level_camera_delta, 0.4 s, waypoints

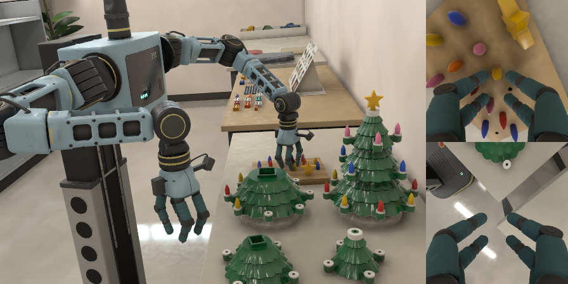R -98 441 753, 0 100 0, 66 0 -75, 26, tips 19 -21 131, 19 21 131, -19 21 131, -19 -21 131. L 215 602 1405, 0 100 0, -60 0 -80, 22, tips 19 19 131, 19 -19 131, -19 -19 131, -19 18 131. Base. Camera 1406, -3 33 94, 100 9 0

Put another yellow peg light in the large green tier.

R500500500500500500501t500500500i500500500m500499500r500501500 L500502500500500500494t500495500i500505500m500504500r500496500 B500500500
